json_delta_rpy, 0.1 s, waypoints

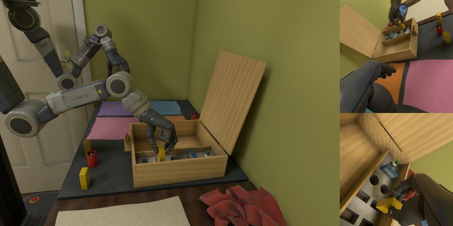R 596 -277 115, 2 -25 -97, 100 4 1, 13, tips 16 33 124, 24 60 126, 6 61 125, -10 43 56, -22 42 51. L 434 182 223, 0 0 -100, -57 82 0, 96, tips 15 12 123, 21 -106 124, 4 -106 125, -13 -107 122, -28 -104 102. Base. Camera 509 -787 469, 19 90 -40, 98 -18 5

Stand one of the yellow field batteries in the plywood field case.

{"right": {"position": {"x": 1.2, "y": 0.1, "z": -13.4}, "rotation": {"roll": 0.0, "pitch": 0.1, "yaw": 0.6}, "grip": 0.00, "thumb": {"thumb_x": 2.2, "thumb_y": 14.8, "thumb_z": -4.9}, "index": {"index_x": -1.4, "index_y": -7.5, "index_z": -2.8}, "middle": {"middle_x": 0.1, "middle_y": -6.5, "middle_z": -2.4}, "ring": {"ring_x": -0.1, "ring_y": 0.2, "ring_z": -0.3}, "little": {"little_x": 0.4, "little_y": 0.0, "little_z": 0.0}}, "left": {"position": {"x": 0.1, "y": 0.3, "z": 0.5}}, "base": {"forward": -0.3, "left": 0.0, "turn_left": 0.0}}
